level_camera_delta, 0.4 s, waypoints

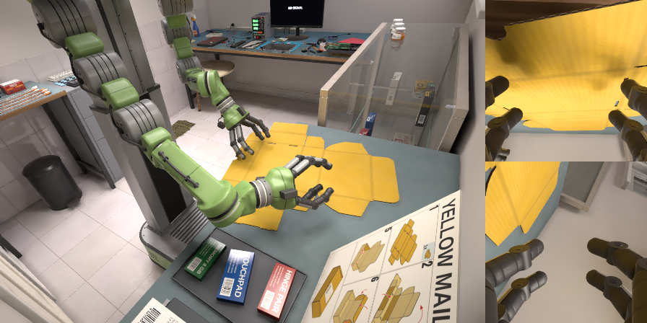R 146 425 467, 91 16 39, -3 -90 44, 42, tips 19 -29 147, 18 29 146, -18 29 146, -18 -29 146. L -5 505 748, 54 77 -34, 54 0 84, 108, tips 18 61 146, 18 -63 145, -18 -54 147, -18 54 147. Base. Camera 544, -6 61 79, 100 10 0

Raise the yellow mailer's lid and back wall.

R501500500500500500501t500500500i500500500m500500500r500500500 L583483493487499481489t500496501i500507501m500498500r500500500 B500500500
